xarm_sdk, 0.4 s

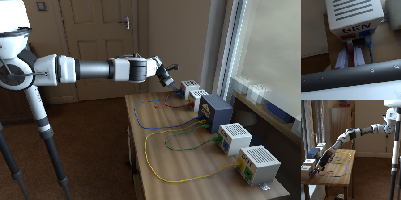R 681 605 37, 57 23 -79, 37 -93 0, 14. Base. Camera 714 -459 538, -16 87 -47, 98 18 0
arm.set_servo_cartesian([681.0, 604.6, 36.7, -179.7, -37.6, 21.4])
arm.set_gripper_position(107)
base.move(0.0, 0.0, 0.0)

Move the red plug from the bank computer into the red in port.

arm.set_servo_cartesian([687.7, 607.6, 36.7, -179.6, -37.7, 21.4])
arm.set_gripper_position(0)
